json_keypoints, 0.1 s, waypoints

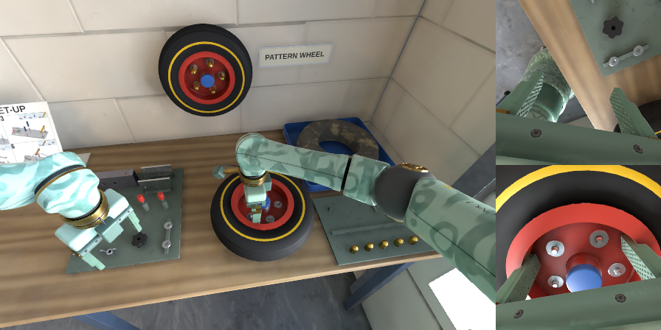R 486 -82 99, 0 0 -100, 100 -1 0, 105. L 374 227 187, -1 0 -100, 77 -64 0, 87. Base. Head -9 47. Camera 110 -12 676, 67 -10 -73, -15 -99 0
{"right": {"points": [485.8, -81.7, 218.9, 423.4, -81.4, 98.9, 548.2, -82.8, 98.9]}, "left": {"points": [374.6, 227.4, 306.9, 415.1, 193.2, 186.7, 332.9, 260.9, 187.0]}, "base": [0.0, 0.0, 0.000], "head": [-0.151, 0.822]}

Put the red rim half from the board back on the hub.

{"right": {"points": [485.9, -82.0, 217.4, 421.2, -81.7, 97.3, 551.0, -83.5, 97.5]}, "left": {"points": [374.0, 225.8, 306.6, 414.7, 192.5, 186.3, 332.4, 260.1, 186.9]}, "base": [-0.2, -0.3, 0.000], "head": [-0.154, 0.821]}
